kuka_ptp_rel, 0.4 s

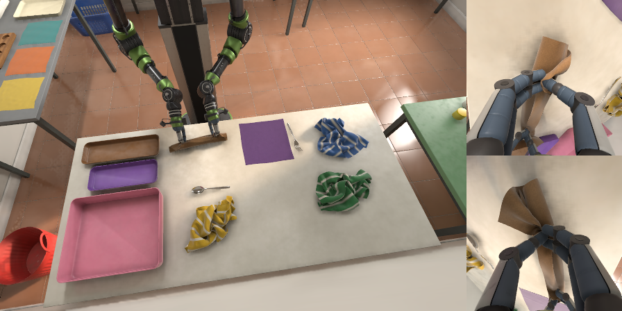R joints -33 -19 97 -53 -36 -114, 420 -88 44, 33 0 -95, -95 0 -33, 0, tips 0 -3 145, 12 5 147, -12 2 145. L joints -39 -19 97 -59 -51 -93, 403 90 43, 33 -1 -94, 90 29 32, 0, tips 0 6 142, 12 -7 145, -12 -7 145. Torso joints 765. Base. Camera 1044 117 1057, -44 5 -90, 13 99 -1

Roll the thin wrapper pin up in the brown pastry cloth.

R: PTP_REL {A1 -0.55, A2 -0.45, A3 0.41, A4 -0.36, A5 -0.54, A6 0.40}
L: PTP_REL {A1 -0.20, A2 -0.33, A3 0.32, A4 0.38, A5 0.30, A6 -1.20}
